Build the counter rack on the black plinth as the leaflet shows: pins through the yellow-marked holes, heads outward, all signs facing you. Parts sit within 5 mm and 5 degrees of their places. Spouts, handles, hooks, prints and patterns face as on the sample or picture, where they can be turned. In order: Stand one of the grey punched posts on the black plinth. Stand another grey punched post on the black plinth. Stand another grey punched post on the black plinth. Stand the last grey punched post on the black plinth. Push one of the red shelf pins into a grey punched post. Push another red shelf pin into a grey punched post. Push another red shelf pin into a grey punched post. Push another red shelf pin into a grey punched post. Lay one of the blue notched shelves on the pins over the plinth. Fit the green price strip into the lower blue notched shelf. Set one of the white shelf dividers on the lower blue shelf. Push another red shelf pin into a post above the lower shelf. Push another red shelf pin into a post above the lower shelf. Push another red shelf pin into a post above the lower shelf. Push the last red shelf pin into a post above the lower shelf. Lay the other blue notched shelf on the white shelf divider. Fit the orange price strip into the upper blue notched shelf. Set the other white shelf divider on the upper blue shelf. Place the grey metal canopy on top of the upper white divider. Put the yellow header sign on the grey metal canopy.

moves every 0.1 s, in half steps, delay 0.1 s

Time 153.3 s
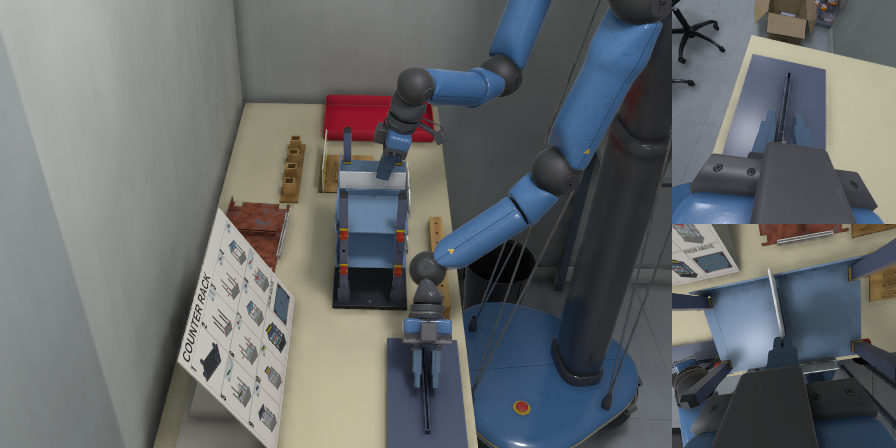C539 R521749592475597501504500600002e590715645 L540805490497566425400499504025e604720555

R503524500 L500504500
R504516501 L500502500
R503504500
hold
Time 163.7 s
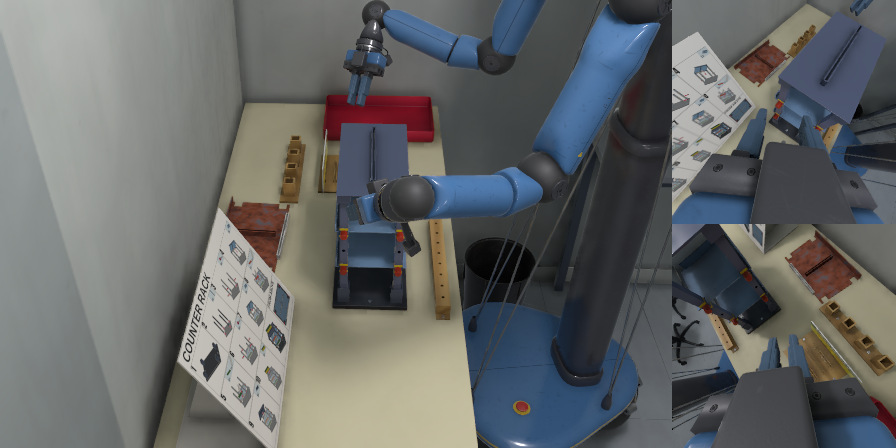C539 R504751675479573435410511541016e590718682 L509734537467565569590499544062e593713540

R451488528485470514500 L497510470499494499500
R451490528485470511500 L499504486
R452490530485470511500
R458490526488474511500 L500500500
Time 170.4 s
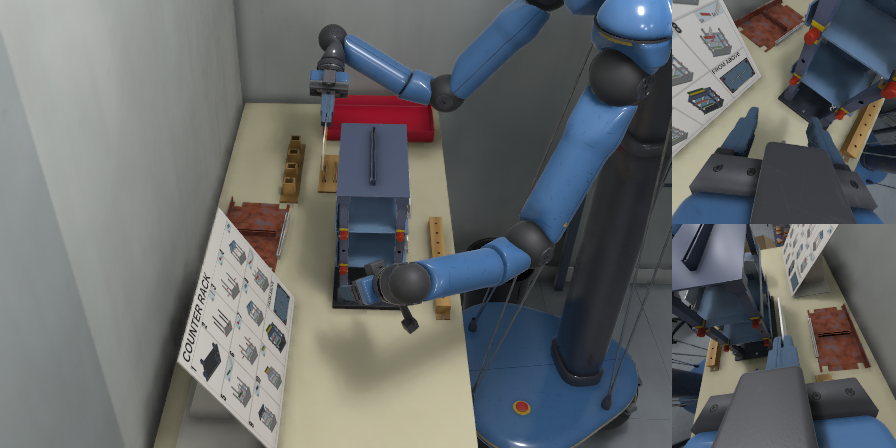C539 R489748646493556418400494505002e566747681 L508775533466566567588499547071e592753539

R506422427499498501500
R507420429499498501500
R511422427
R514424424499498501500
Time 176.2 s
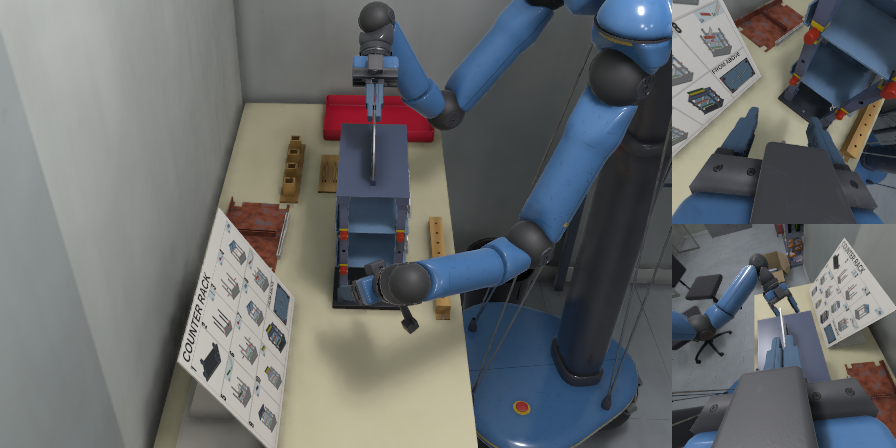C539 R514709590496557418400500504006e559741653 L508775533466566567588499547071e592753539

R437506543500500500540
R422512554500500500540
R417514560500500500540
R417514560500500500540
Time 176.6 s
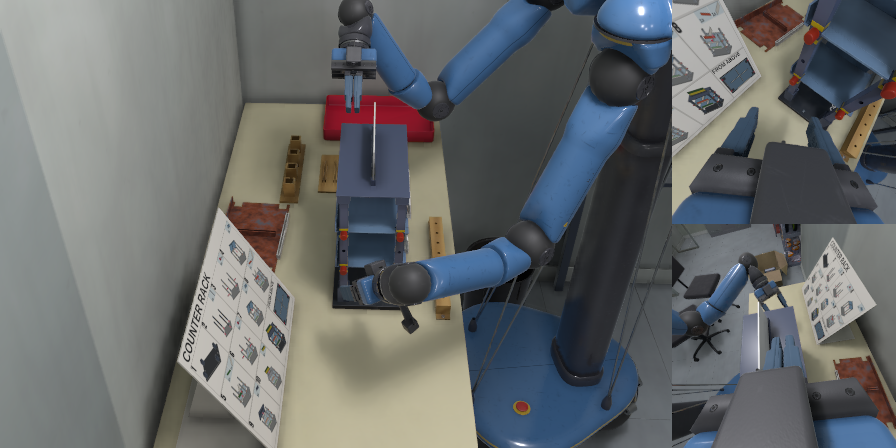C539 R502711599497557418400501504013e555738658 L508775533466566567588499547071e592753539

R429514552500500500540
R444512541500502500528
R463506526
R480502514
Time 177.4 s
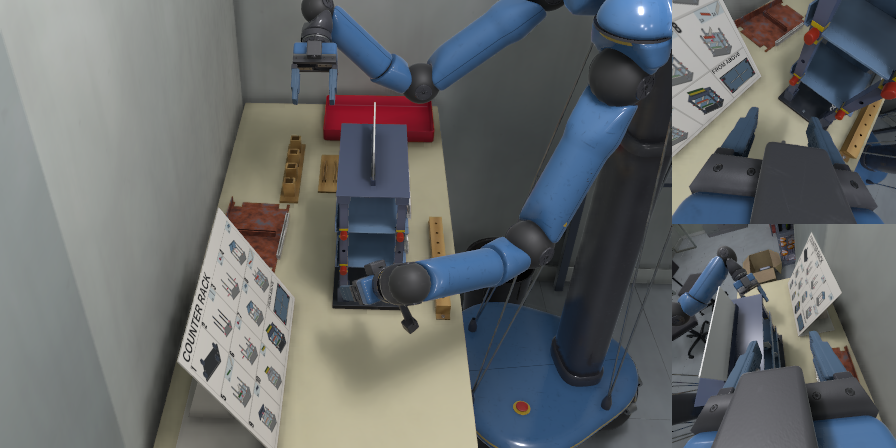C539 R483714613497557418400501505070e547731666 L508776533466566567588499547071e592753539

hold
hold
hold
hold
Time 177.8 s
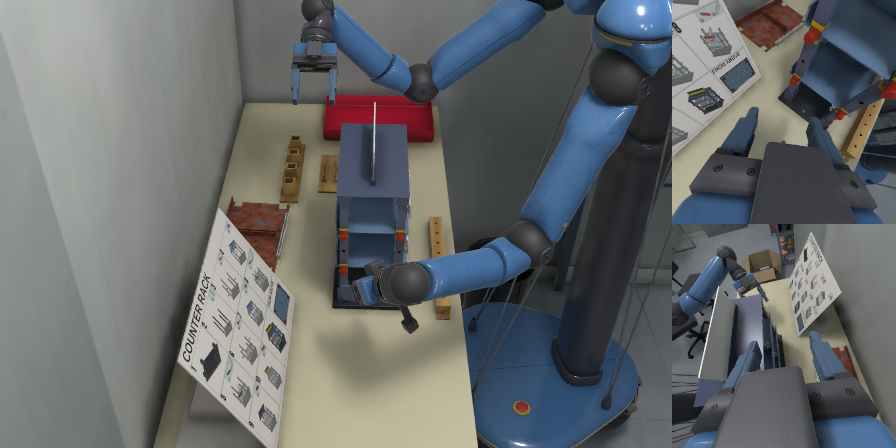C539 R483714613497557418400501505070e547731665 L508776533466566567588499547071e592753539

hold
hold
hold
hold
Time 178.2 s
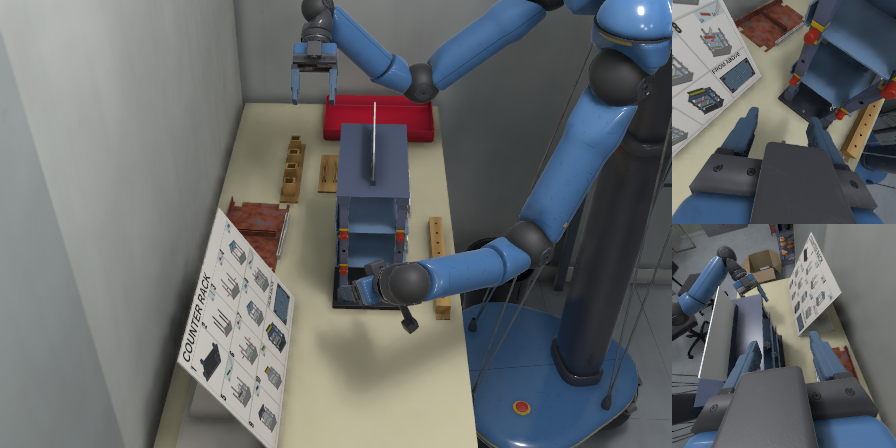C539 R483714613497557418400501505070e547731665 L508775533466566567588499547071e592753539

done
